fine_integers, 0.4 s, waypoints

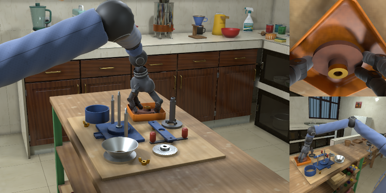R 909 102 43, 25 17 -95, -55 83 0, 76, tips 0 -53 176, 15 49 178, -15 42 178. Base. Camera 207 -1338 616, 41 86 -30, 90 -43 2
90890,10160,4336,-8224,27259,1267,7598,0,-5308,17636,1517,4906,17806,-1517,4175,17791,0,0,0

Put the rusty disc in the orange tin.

90905,10201,4359,-8235,27234,1218,8081,0,-5640,17647,1517,5212,17812,-1517,4480,17808,5,-6,3
